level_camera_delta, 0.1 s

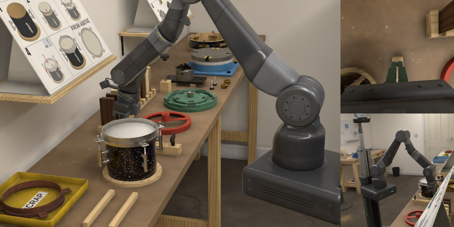R -183 716 1730, -21 98 7, 29 0 96, 4. Base. Camera 1618, -1 36 93, 100 3 0

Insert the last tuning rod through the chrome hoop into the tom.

R500500500500500500496 B500500500
